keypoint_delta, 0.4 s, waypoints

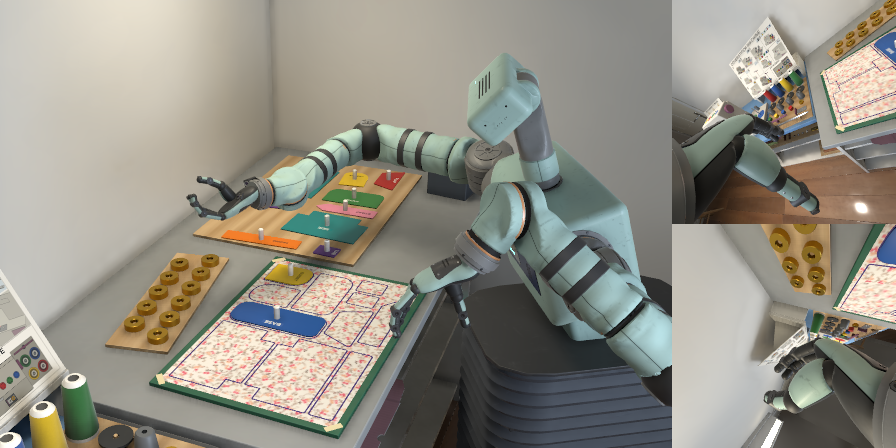R -265 634 1430, -74 -63 -23, -32 64 -70, 26, tips 13 20 105, 20 59 106, 5 59 105. L 134 629 954, 0 100 0, 99 0 14, 81, tips 13 10 103, 18 -89 104, 3 -90 105. Base. Camera 885, 0 44 90, 100 0 0

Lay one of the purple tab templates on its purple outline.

R459469593502689705480624705t499500500i500500500m500500500 L500500500500500500500500500 B500500500
